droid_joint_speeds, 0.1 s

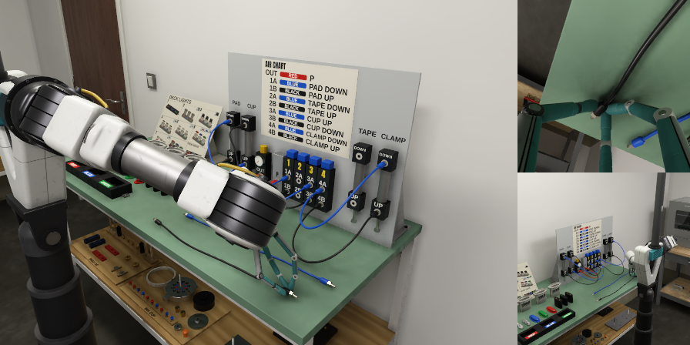R joints 53 72 -91 129 38 -93 63, 405 -442 18, 11 -48 -87, 99 8 9, 7, tips 0 -15 198, 5 6 197, -3 6 198. Torso joints 494. Base. Camera -223 -933 668, 67 63 -38, 69 -72 1

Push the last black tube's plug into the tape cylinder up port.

[0.10, 0.08, 0.11, 0.17, 0.15, -0.16, -0.05, 0.97, 0.000, -0.014, 0.006, 0.000, 0.000, 0.000, 0.000, 0.000, 0.000, 0.000, 0.000, 0.000, 0.00]
